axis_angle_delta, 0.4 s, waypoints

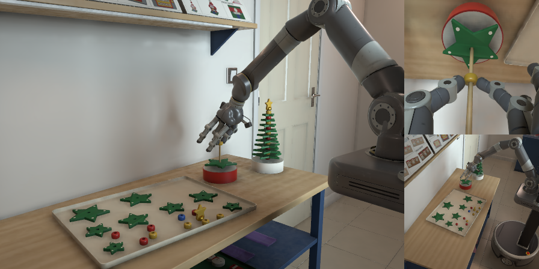R 767 1 175, 46 6 -88, -14 99 0, 17, tips 0 -23 176, 30 96 176, 0 17 178, -30 96 175. Base. Camera -318 916 482, 78 -59 -20, -60 -80 -1

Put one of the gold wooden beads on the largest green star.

position: 0.0 0.0 -6.3; rotation: -0.18 -0.98 0.09 0.2; gripper: 0.3; thumb: 0.0 0.9 -0.3; index: 0.0 -0.2 0.0; middle: 0.0 -1.4 -0.5; ring: 0.0 0.0 0.1
base: 0.0 0.0 0.0
